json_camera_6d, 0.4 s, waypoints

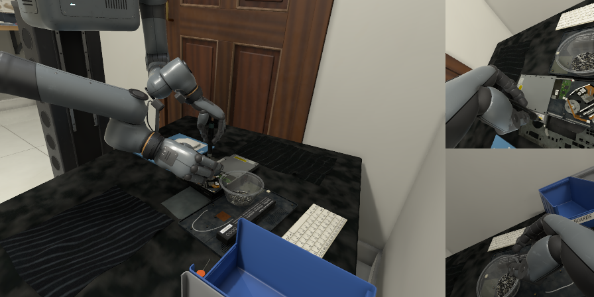R -24 43 655, 68 28 67, 56 39 -73, 9, tips 17 29 123, 25 64 125, 6 44 75, -13 40 67. L -38 -32 848, -8 88 46, -98 1 -20, 8, tips 16 -33 123, 24 -57 124, 6 -58 124, -14 -43 56. Base. Camera 960, 7 -90 -44
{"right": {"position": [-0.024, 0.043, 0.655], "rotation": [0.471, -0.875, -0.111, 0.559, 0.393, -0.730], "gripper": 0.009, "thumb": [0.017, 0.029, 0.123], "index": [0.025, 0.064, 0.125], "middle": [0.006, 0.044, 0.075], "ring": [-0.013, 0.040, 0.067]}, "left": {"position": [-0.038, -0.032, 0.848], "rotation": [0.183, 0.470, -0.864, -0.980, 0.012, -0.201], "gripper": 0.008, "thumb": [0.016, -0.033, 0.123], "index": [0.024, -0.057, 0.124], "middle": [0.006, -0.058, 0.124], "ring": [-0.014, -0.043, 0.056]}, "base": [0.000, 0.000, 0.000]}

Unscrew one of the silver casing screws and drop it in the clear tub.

{"right": {"position": [-0.024, 0.042, 0.655], "rotation": [0.465, -0.878, -0.117, 0.559, 0.393, -0.730], "gripper": 0.008, "thumb": [0.017, 0.029, 0.123], "index": [0.025, 0.065, 0.125], "middle": [0.006, 0.043, 0.075], "ring": [-0.013, 0.040, 0.067]}, "left": {"position": [-0.038, -0.034, 0.846], "rotation": [-0.642, 0.314, -0.700, -0.760, -0.382, 0.526], "gripper": 0.000, "thumb": [0.022, -0.070, 0.105], "index": [0.022, -0.035, 0.112], "middle": [0.006, -0.041, 0.115], "ring": [-0.013, -0.042, 0.057]}, "base": [0.000, 0.000, 0.000]}
